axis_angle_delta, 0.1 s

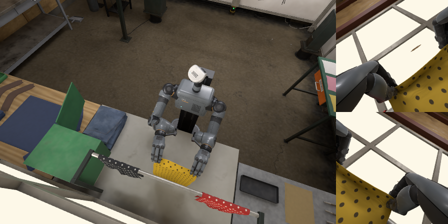R 701 -44 1375, 87 19 -45, 44 10 89, 0, tips 17 38 124, 24 49 125, 6 49 125, -13 47 121. L 688 151 1374, 88 -8 -46, -46 4 -89, 0, tips 16 -39 123, 24 -51 125, 6 -49 125, -13 -48 121. Base. Camera 922 53 2290, -49 -15 -86, -37 93 5

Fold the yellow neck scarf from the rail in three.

right position: -0.5 0.0 -2.3; rotation: -0.23 0.97 -0.01 3.3; thumb: 0.6 4.0 -2.3; index: -0.2 -2.4 -1.4; middle: 0.0 -1.4 -0.8; ring: 0.0 0.0 0.0
left position: -0.5 0.0 -2.4; rotation: 0.09 1.00 0.03 2.8; thumb: 0.6 -3.9 -2.2; index: -0.2 2.6 -1.4; middle: 0.0 1.4 -0.8; ring: 0.0 0.0 0.0
base: 0.0 0.0 0.0
